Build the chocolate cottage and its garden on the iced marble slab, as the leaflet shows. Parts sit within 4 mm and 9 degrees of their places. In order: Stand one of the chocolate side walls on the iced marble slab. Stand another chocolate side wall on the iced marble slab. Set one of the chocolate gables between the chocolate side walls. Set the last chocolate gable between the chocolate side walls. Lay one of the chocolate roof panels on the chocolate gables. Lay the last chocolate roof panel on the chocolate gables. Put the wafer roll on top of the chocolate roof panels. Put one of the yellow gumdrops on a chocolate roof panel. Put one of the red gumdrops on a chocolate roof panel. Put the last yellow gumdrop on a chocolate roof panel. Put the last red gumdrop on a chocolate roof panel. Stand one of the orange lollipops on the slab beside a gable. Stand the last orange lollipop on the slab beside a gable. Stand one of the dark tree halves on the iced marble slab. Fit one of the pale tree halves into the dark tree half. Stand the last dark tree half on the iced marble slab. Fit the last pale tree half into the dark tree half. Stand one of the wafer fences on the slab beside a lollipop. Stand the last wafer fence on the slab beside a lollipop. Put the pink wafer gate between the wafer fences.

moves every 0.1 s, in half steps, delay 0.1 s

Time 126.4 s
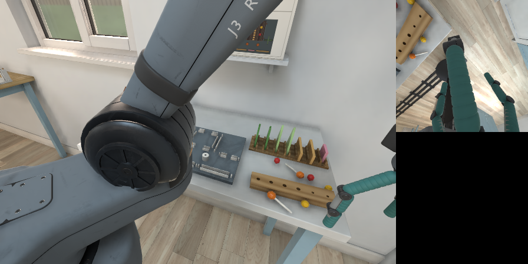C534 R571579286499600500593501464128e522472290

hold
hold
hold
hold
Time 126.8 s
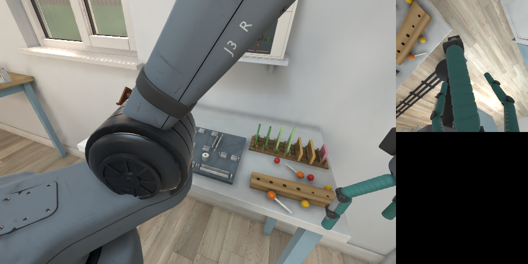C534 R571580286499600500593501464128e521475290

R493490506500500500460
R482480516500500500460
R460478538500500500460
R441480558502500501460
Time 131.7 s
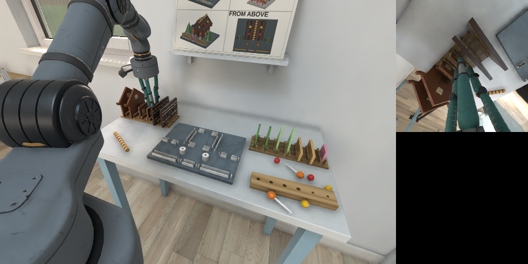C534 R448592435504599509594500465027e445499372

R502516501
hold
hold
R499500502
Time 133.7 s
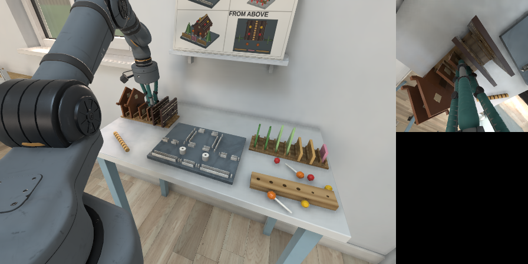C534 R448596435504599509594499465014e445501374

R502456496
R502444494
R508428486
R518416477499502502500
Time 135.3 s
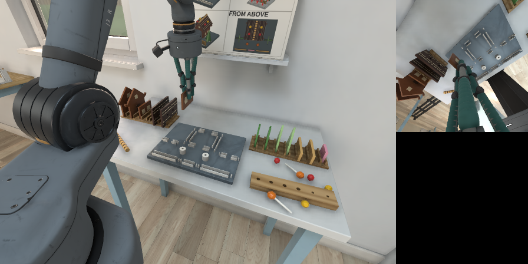C534 R492565401504599510593500464014e466473343

R580536445
R574546447
R564562455500502500500
R551572465
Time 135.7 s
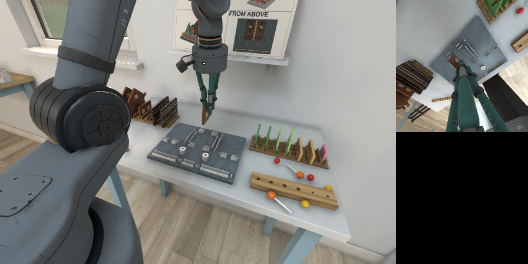C534 R511575388504599510593500463014e479474339

R531568478
R514554488
R502532496
R497514501
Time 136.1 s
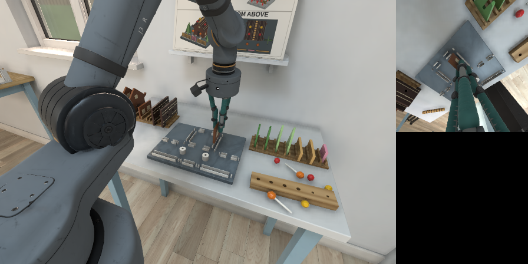C534 R517588383503599510593501462014e485477342

R500506500
R500506500
R500504500
hold
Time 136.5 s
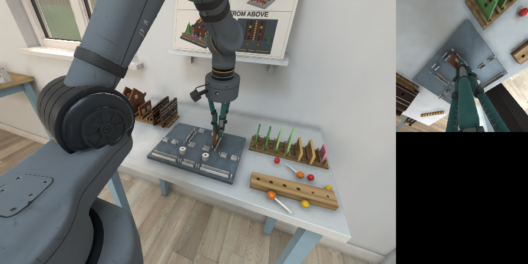C534 R517591384504599510593500462014e485478343

hold
R500502500499500502500
R500504500
R500506500
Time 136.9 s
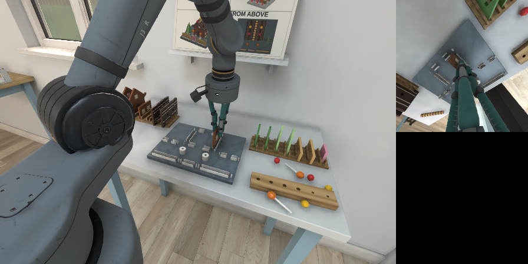C534 R517591383503600510593501462014e486478343

R500508500
R500510500
R500512500
R500512500
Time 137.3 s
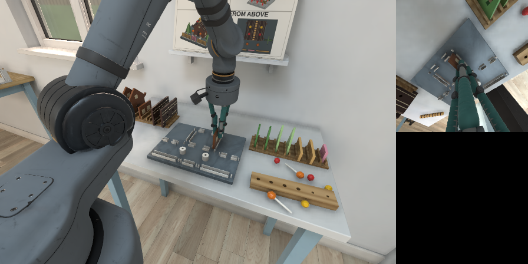C534 R517594384503599510593501463014e487480344

R500508500
hold
hold
hold
R500502500500500500514
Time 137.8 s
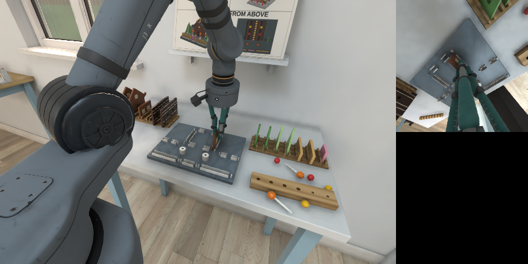C534 R517595383503599510593501462014e487480344

R500502500500500500510
hold
hold
hold
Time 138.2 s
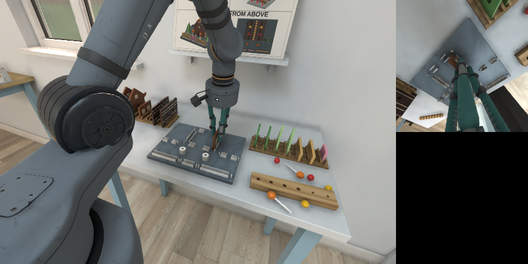C534 R517595383503599510593501462024e487480344

hold
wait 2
R498486499500500500505
R499472497
R498460495
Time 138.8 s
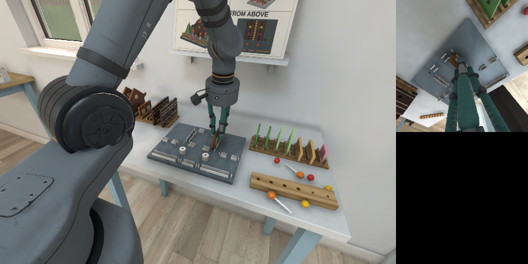C534 R517592383503599510593501462029e486478343

R494454498499500502497
R475452513
R453454530500498500500
R433460546
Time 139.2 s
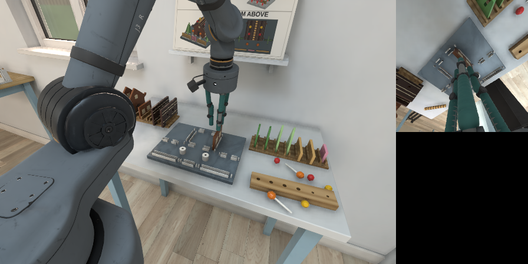C534 R513583385503599510593501463026e482475340

R421468554
R418476557
R418480557
R415482558
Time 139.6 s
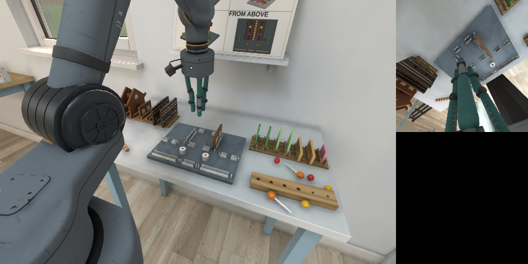C534 R496576396503599510593501463026e471474343

R415484558
R414486559500498500500
R416488560
R416490560
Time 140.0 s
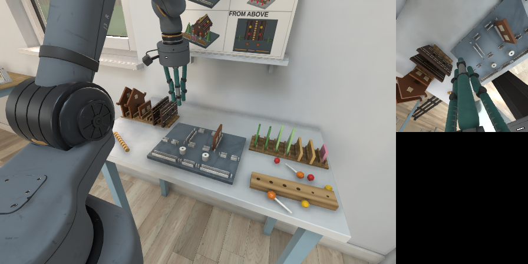C534 R477572409503600509593500464026e461476349

R417492558
R414494559
R416498560
R416504560
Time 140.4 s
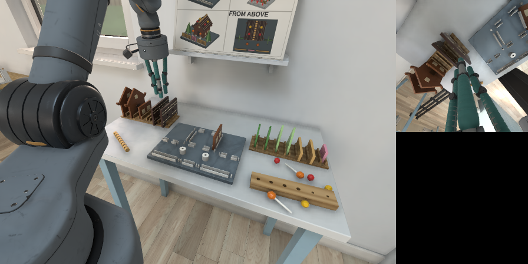C534 R456571424504600509593500464026e449483360

R419512559
R425524555502498501500
R434536548
R458536532
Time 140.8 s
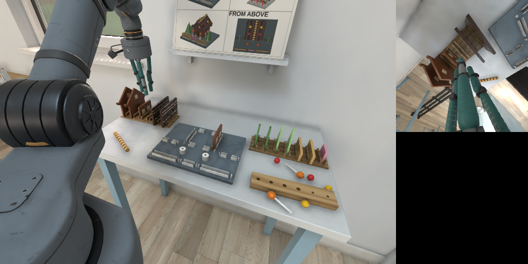C534 R441575434504600509593500464026e443492368

R481526518
R496512509502500501500
R498504504
hold
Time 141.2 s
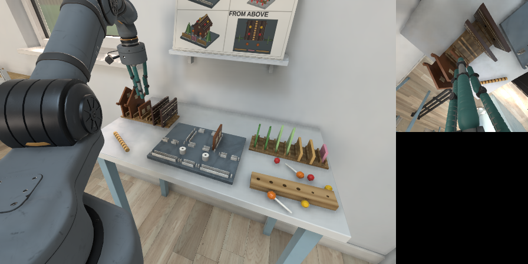C534 R437579438504600509593500464026e439499373

hold
hold
R503508499
R504516500
R503530503
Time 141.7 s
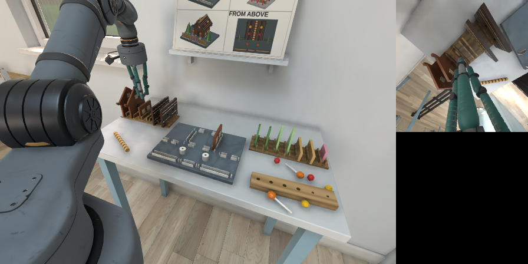C534 R437580438503600509594500465026e439499372

R502542505
R500550504
R501550507502498501500
R502544505
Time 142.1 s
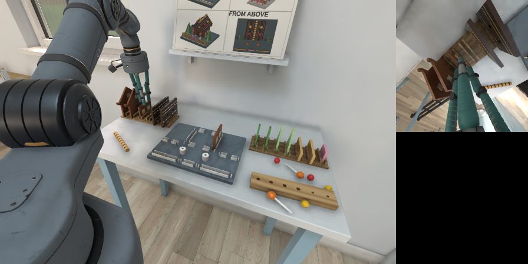C534 R438589438504600509593500464026e440502374

R501534503
R499518502
hold
hold
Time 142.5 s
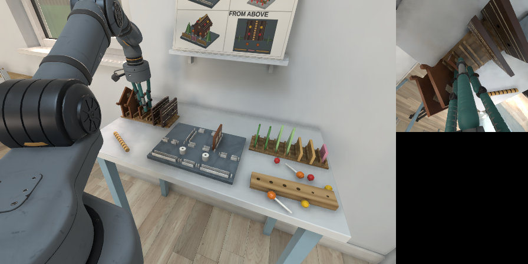C534 R438596439503600509594500465026e440505376

hold
R500500500500500500485
hold
hold
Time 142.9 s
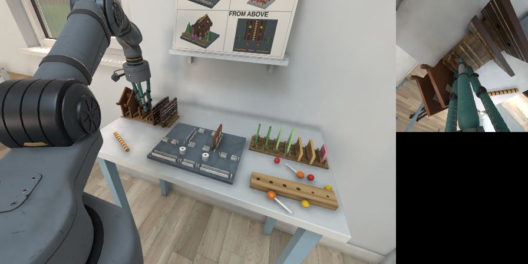C534 R438596439503599510594500465023e440505376

hold
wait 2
R502500501500500500496
hold
R500500500
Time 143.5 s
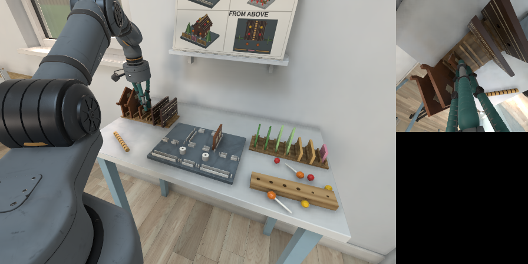C534 R438596439503599510594500465014e440505376

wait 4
R500486500
R500470500
R503454497
R509444493
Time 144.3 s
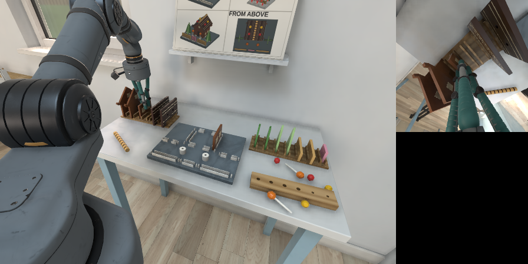C534 R438593439503599510594501465014e440504375

R524432480e506460474
R541424465498502499500e515446463
R556430450
R570446443
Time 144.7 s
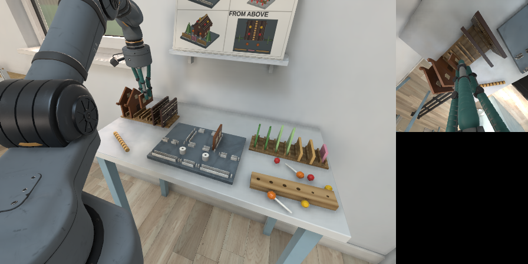C534 R443579435503599510594501465014e442494369

R578462437
R581474432498502499500
R580486429
R582494428
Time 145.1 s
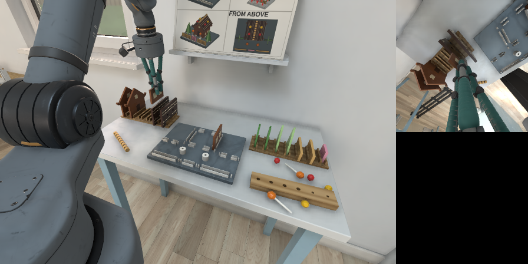C534 R459569422503599511593501464014e450481357

R584504429
R581512430
R578522433
R575536436498502499500
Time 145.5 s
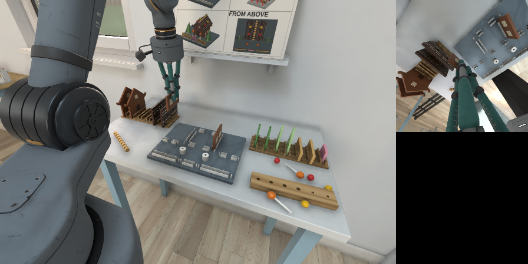C534 R477570407503599510593501464014e458474346

R564556445
R550570458
R530570476
R514558488
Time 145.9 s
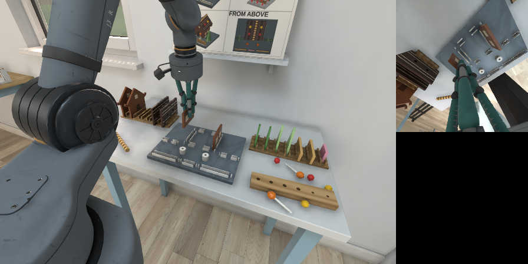C534 R491581395503599510593501463014e467474344

R504534495
R500516500500502500500
R498508499
R500506500
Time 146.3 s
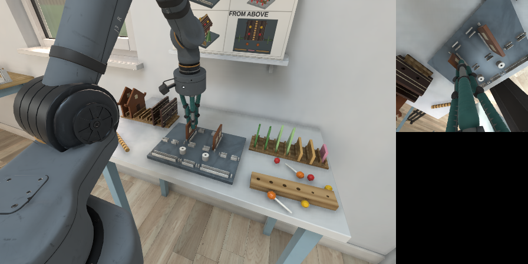C534 R493590393504599509593500463014e470477347

hold
R500500500
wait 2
R500500500
R500502500
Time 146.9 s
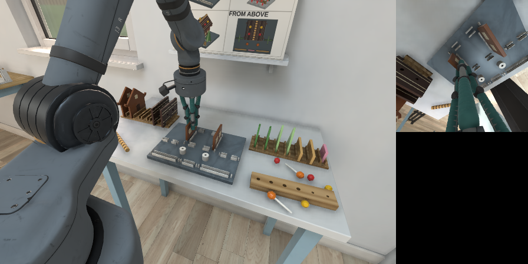C534 R493591393503599509593500463014e470477348

R500506500
R500508500
R500510500
R500512500
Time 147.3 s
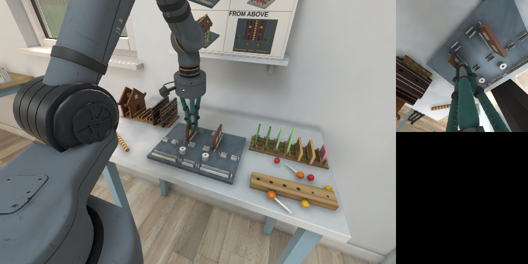C534 R493592393503599509593500463014e470478348

R500512500
R500508500
hold
hold
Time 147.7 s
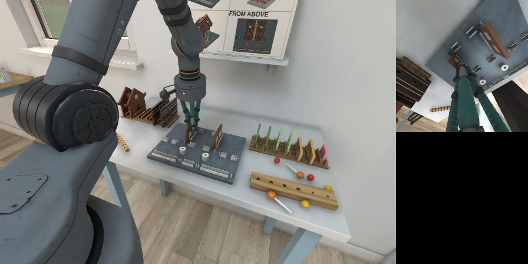C534 R493595393503599510593500463014e471479350

hold
R500502500499500502514
R500502500499500502510
hold
hold
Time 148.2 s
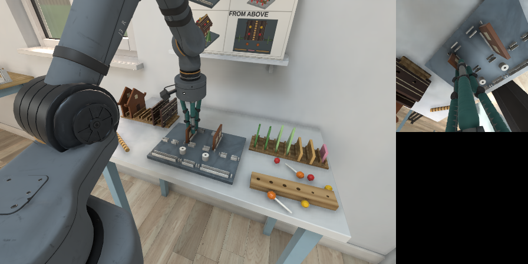C534 R493595393503600509593501463022e472479350

hold
hold
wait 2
R498484499500500500503
R499468497
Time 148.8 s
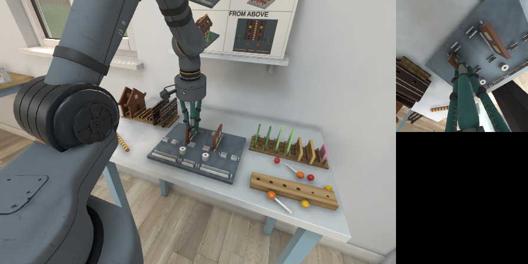C534 R493594393503600509593501463024e471478349

R500456496501500498500
R494450500
R470448515503498499500
R444448535505498498500
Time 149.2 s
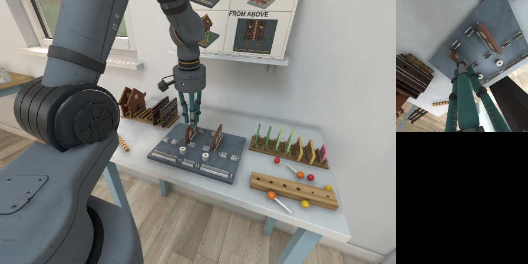C534 R492586393503599510593500463027e469475345

R425456549505500498500
R415464558505500498500
R414472561506498496500
R411474562506498496500
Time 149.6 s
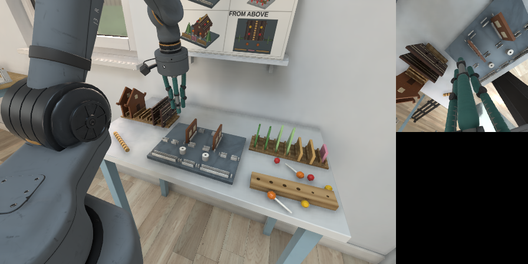C534 R477576402505599514593500463027e458473344

R409476562507500499500
R412480560507500499500
R414482561508498497500e444518524
R411482562508498497500
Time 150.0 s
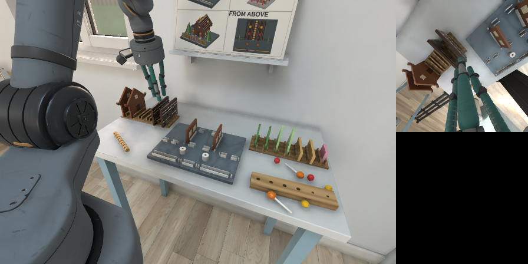C534 R458570416507598518593500464027e446475348

R411484562508500497500
R412488565509500499500
R419496564509498499500
R425504560508498497500
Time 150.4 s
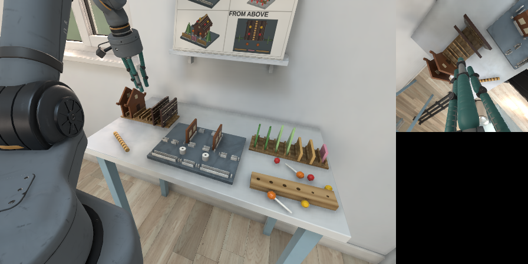C534 R436567431509597524593500464027e432483357

R449514544
R474520526
R495512513
R500502506
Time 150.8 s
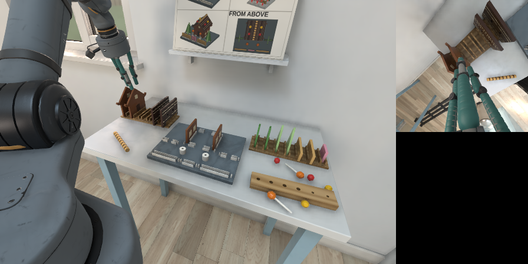C534 R426570439511596526594499465027e428489362

hold
hold
hold
hold
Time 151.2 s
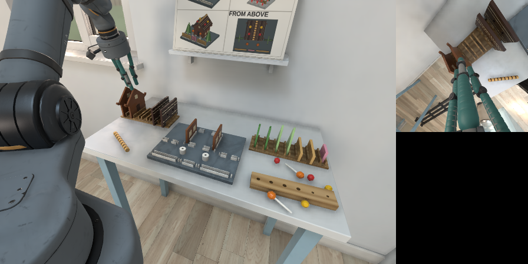C534 R426570440511596526594499465027e428489363

R500506500502500501500
R502514501
R503522503
R505530509
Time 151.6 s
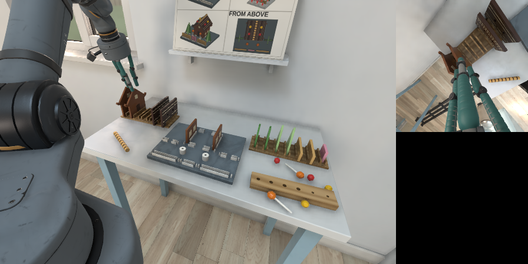C534 R426572440510596527594500465027e428489363

R504536510
R504538512
R504534510
R503524508
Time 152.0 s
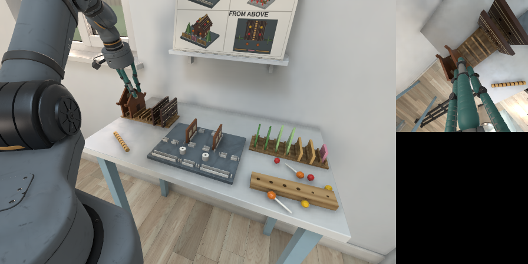C534 R427580442510596527594500465027e428492366

R501512503
R500504500
hold
hold
R500500500500500500483
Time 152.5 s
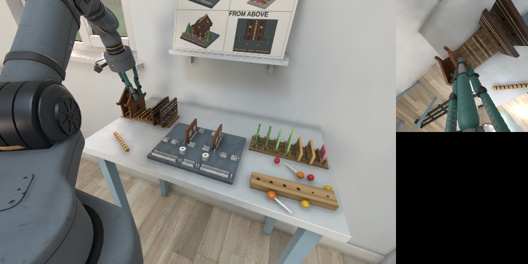C534 R428582443510596527594500465027e428494367

R500500500
hold
hold
hold
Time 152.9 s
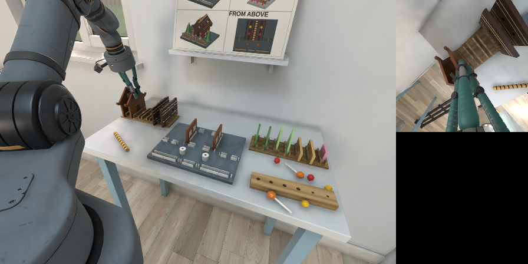C534 R428582443510596527594500465015e428494367

hold
R500500500500500500494
hold
hold
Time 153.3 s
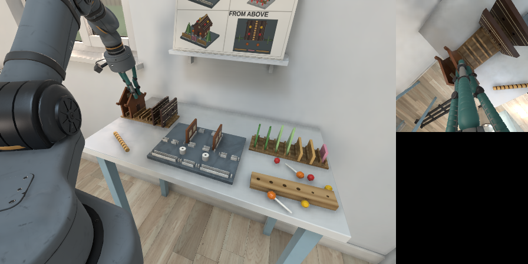C534 R428583443510596527594500465014e428494367

hold
hold
R500486500
R500470500
R501456498
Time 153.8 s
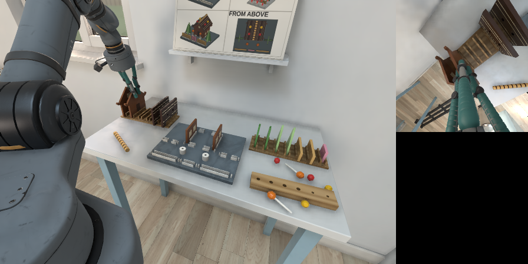C534 R428581443510596527594500465014e428494367

R503444497
R519430491
R538422481
R563434470
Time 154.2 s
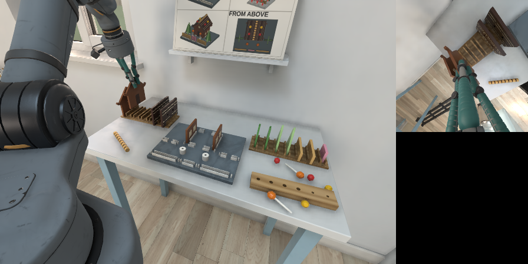C534 R430567442510596527594500465014e430490364

R578452463500502500500
R573474466500514500500
R557488472498526499500
R547494476498534499500
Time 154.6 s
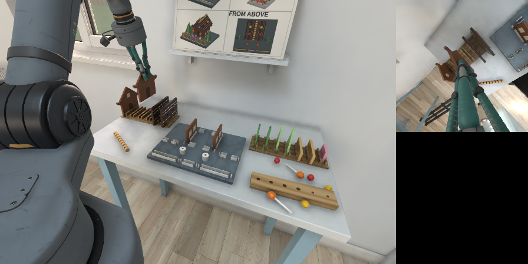C534 R446558434512595527591501458014e438481356

R543498479498536499500
R543498479500536500500
R543498479500536500500
R542498478500536500500
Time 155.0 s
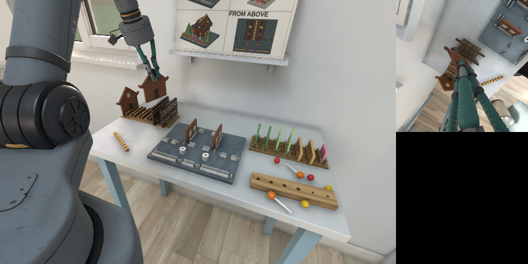C534 R457557429519596522574501433014e441479354

R542498478498536499500
R542500477498536499500
R543500479500536500500
R543500479500536500500
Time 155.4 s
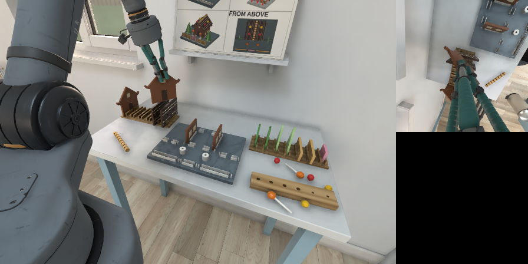C534 R465557425524596516556500417014e442480355

R544498477500536500500
R542500478500534500500
R542500478500536500500
R542502478498536499500
